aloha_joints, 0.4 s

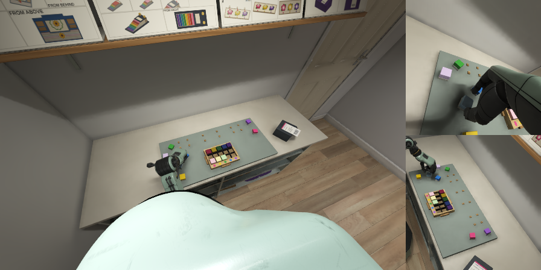R joints 2 -7 128 -22 -90 31, 489 -74 72, 0 -1 -100, 78 -63 1, 25, tips 19 26 148, 20 88 150, 8 53 89, -13 48 80. Torso joints 654. Base. Camera 96 -35 826, 54 -28 -79, -46 -89 0
[0.030, -0.122, 2.226, -0.382, -1.563, 0.544, 0.22, 0.019, 0.026, 0.148, 0.020, 0.088, 0.150, 0.008, 0.053, 0.089, -0.013, 0.048, 0.080, 0.654, 0.000, 0.000, 0.000]

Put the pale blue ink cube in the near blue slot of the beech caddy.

[0.033, -0.125, 2.219, -0.376, -1.551, 0.545, 0.22, 0.019, 0.026, 0.148, 0.019, 0.087, 0.150, 0.008, 0.053, 0.090, -0.013, 0.048, 0.080, 0.654, 0.000, 0.000, 0.000]
